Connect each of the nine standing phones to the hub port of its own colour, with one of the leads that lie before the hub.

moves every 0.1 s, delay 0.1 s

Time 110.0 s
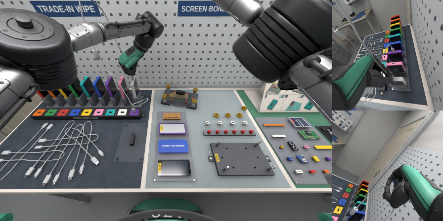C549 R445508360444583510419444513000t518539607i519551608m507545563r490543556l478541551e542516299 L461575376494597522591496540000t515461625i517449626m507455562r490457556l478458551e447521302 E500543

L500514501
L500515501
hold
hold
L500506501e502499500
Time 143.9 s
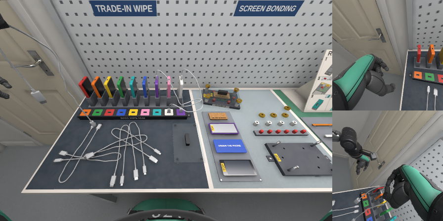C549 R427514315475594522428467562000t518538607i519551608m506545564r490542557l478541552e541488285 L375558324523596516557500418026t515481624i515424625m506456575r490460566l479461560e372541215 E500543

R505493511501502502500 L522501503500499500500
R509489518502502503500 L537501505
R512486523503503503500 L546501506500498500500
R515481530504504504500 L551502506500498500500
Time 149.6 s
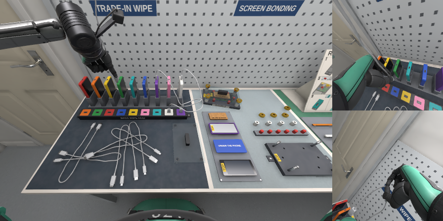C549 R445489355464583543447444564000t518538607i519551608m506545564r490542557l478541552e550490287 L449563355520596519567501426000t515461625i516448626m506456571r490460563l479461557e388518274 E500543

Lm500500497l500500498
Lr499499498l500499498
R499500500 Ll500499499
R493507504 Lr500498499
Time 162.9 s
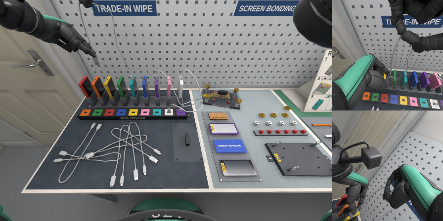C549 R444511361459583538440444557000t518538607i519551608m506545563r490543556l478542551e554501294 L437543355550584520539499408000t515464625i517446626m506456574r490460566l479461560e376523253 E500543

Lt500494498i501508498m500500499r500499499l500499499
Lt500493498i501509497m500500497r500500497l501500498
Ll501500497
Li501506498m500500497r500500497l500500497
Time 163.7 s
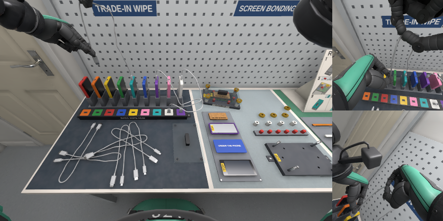C549 R444511361459583538440444557000t518538607i519551608m506545563r490543556l478542551e554501294 L437543355550584520539499408000t515462625i517449625m506456569r491460561l479461555e376523253 E500543

R502501499 L501500500t500492497i501508497m500500498
R508508496499499500500 L504504499r500499499
R516516492498498501500e523502500 L507509497499501500500t500491497i501509497r500499498
R524526489498497501500 L512515494499502500500t500490497m500499499l500499499
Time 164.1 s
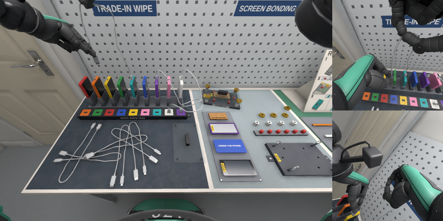C549 R445513360459583538439444557000t518538607i519551608m506545563r490543556l478542551e556501294 L437543355550584520539499408000t516462624i517451625m506456566r490459560l478460554e376524253 E500543

R529531486497497501500 L515519493499503499500r500499499
R532538484497497500500 L519524491499504499500m500500499r500499499
R533541483497497500500 L519526491499504499500i502508497m500500499l501500499
R532545483496496500500e538520496 L520527491499504499500i502509497r500499499
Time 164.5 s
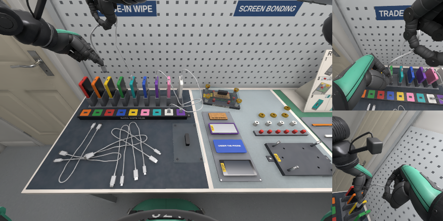C549 R456525355456583534438445556000t518538607i519551608m506545563r490543556l478542551e570505294 L443551352552584517535497406000t516461624i517451625m506455565r490458558l478459553e375525253 E500543

R532546483496496500500e536521494 L520527491499504499500t500490497m500500499
R531547484496496500500e534524493 L521528491499505499500m500500499
R531547485497496500500e532525491 L521528492499505499500m500500499r500500499l500500499e501501506
R532545487497496500500e531523489 L522527494499505499500i501510496e504501508
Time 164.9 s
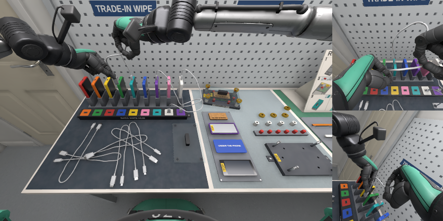C549 R469543348454585528436447555000t518538607i519551608m506545563r490543556l478542551e586514292 L451562349553584512529495405000t517461624i518451625m506455564r490457557l479459552e376527254 E500543

R533542489497497500500e529518486 L523525496499504499500t500489497m500499499
R533542491496497500500 L524527497498504499500
R533540493496497501500 L524525499498504499500i501510496
R533539495497497501500 L524525501499505499500t501487496i501511496
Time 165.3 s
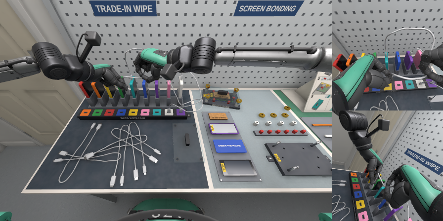C549 R482562343453585522433449555000t518538607i519551608m506545563r490543556l478542551e598523286 L460573347555583507523493403000t515462625i518452625m506455563r490457556l478459551e378528259 E500543

R532538497497497500500 L524525502499505499500
R531537499497496500500 L525525503499505499500
R530536500497497500500 L525524504499504499500t501487496
R529535502497498500500 L525524505499504499500i501512495
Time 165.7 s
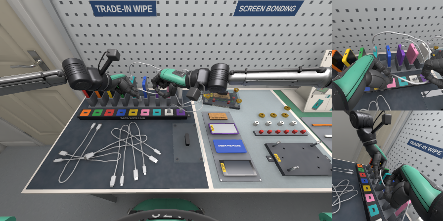C549 R495577341451586516431451554000t518538607i519551608m506545563r490543556l478542551e604523281 L471584347557582502516491402000t516461625i519451625m506454563r490457556l478459551e382530267 E500543

R527534501497498500500 L525523505499504499500t501486496
R525531502498498500500 L523522504499504499500t500486495
R521529502498498499500e499505502 L519521504t499488496i497511495l500499500e513506516
R516524503498498499500e501510502 L514518505t499492497i496507497m500501500e508502510
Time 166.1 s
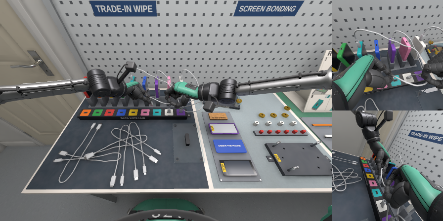C549 R506591341450586512430452553000t518538607i519551608m506545563r490543556l478542551e604518280 L481594349558582497510489401000t517460625i522451625m506454563r490457556l478459551e388533276 E500543

R512520503e501512502 L511515505500500500500t501493498m500501502r500500501l500500501e510505511
R509514503e501509501 L508510503m500501503r500501502l501501502
R506511501e502508500 L506509501
R503504501500500500500e502504499 L503502501r500500502l501501502
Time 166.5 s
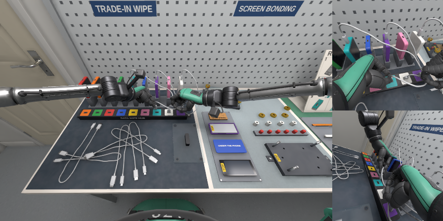C549 R512599342450586509429453553000t518538607i519551608m506545563r490543556l478542551e604522281 L486600350558582496509489401000t512461625i517451625m506456565r490458557l478458552e392535280 E500543

hold
hold
hold
hold
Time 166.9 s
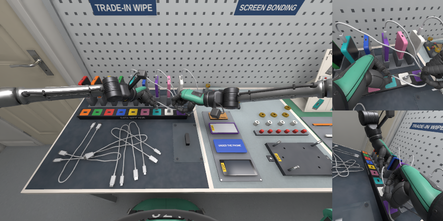C549 R513600342450586509429453553000t518538607i519551608m506545563r490543556l478542551e604523281 L487600350558582496509489401000t512461625i517451625m506456566r490458559l479459554e393536281 E500543

hold
R500499500
hold
hold
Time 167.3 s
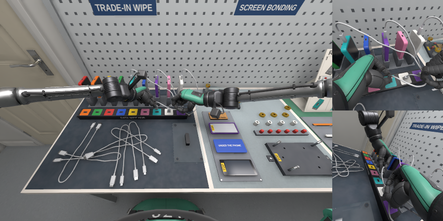C549 R513600342450586509429453553000t518538607i519551608m506545563r490543556l478542551e604523281 L487601350558582496509489401000t512461625i517451625m506456566r490458559l479459554e393536281 E500543

hold
hold
hold
R501500501500498500500 L500500500499498500500
R501500502500497500500 L500501500498497500500
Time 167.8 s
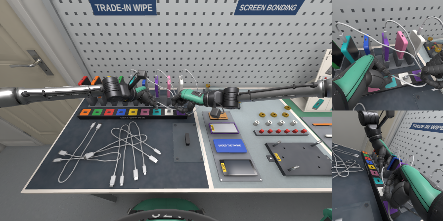C549 R513600342450586509429453553000t518538607i519551608m506545563r490543556l478542551e604522281 L487601350558582496510489401000t512461625i517451625m506456566r490458559l479459554e393536281 E500543

R501500503500496500500e495499504 L501502499497495500500
R501500503500496500500 L501502499496494500500
R501500503500496500500 L501501499496495500500
R501500503500496500500e496499503 L501502500497496500500
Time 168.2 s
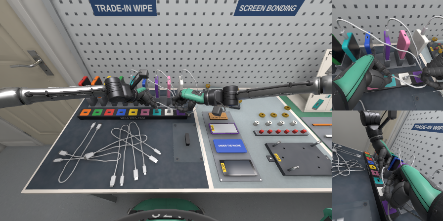C549 R513600344450586506426453549000t518538607i519551608m506545563r490543556l478542551e603522282 L487601350558581497517484403000t512461625i517451625m506456566r490458559l479459554e394536282 E500543

R501500503500496500500e497502503 L500503500
R501499503500497500500 L500503500
R500500501 L500503500
hold
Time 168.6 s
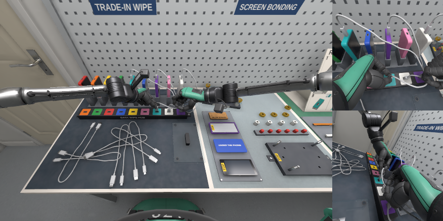C549 R513600344449586504424453545000t518538607i519551608m506545563r490543556l478542551e601521284 L487602350558581497519482403000t512461625i517451625m506456566r490458559l479459554e394536282 E500543

L500501499
L500502499
L500503499
L500503500
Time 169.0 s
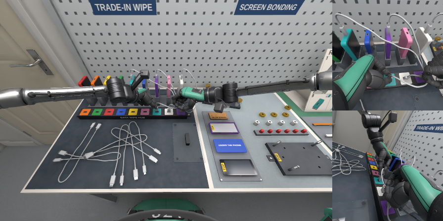C549 R513600345449586504424453545000t518538607i519551608m506545563r490543556l478542551e601521284 L487603350558581497519482403000t512461625i517451625m506456566r490458559l479459554e394537282 E500543

hold
Lm500500501
Lt504491498i501508497r500500499
Lt504491497m500500499l500500499
Li501509497m500500499
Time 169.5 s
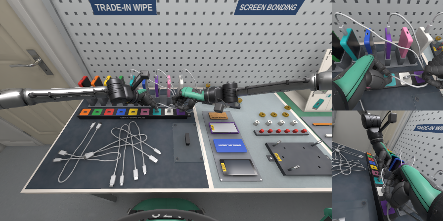C549 R513600345449586504424453545000t518538607i519551608m506545563r490543556l478542551e601521284 L487603350558581497519483403000t512461625i518451625m506456567r490458559l479459554e394537282 E500543

L500504500m500500501l500500501
L500506500r500501501
L500508500
L500509500499499500500m500500501r500500502
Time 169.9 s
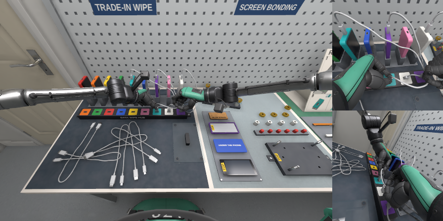C549 R513600345449586504424453545000t518538607i519551608m506545563r490543556l478542551e601521284 L487604350558581497519483403000t512462625i517453624m506456567r490458559l479459554e394537282 E500543

L500511500
L499513499
L499515499
L499516499
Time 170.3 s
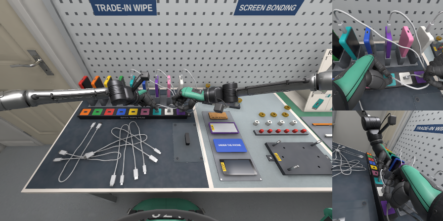C549 R513600345449586504424453545000t518538607i519551608m506545563r490543556l478542551e601521284 L487605351559581497519483403000t513464625i518455624m506456568r490458561l479459555e395538283 E500543

L499516499499500501500
hold
hold
L498515501
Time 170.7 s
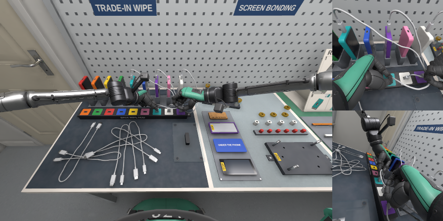C549 R513600345449586504424453545000t518538607i519551608m506545563r490543556l478542551e601521285 L487605351560580498519483403000t513465625i518456623m506456568r490458561l479459555e395539283 E500543

L497516502
L499514502
L499514500
hold
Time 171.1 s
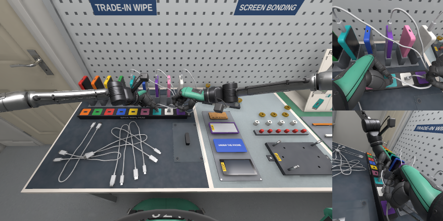C549 R513600345449586504424453545000t518538607i519551608m506545563r490543556l478542551e601521284 L487606352560580497519483403000t514465625i518456623m506456568r490458561l479459555e395539283 E500543

hold
hold
hold
hold
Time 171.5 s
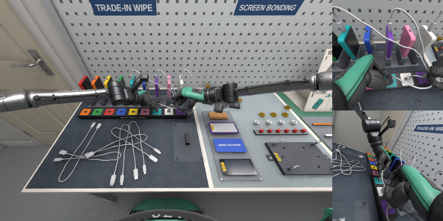C549 R513600345449586504424453545000t518538607i519551608m506545563r490543556l478542551e601521285 L487606352560580497519483403000t514465625i518456623m506456568r490458561l479459555e395539283 E500543

hold
Rt500506496 L500510499
Rt500506497i501495497 L500507499e503498502
Rt500503498i500499498m500500502r500499502l501499501 L500503500r500500499
R501499501t500502498i500501499m500499508r500498506l501497503 L500501501
R503495498t500495500i499509500m500499506l501498507e506500495 L501500501t501492498i500499500m500501501r500501501l500501501
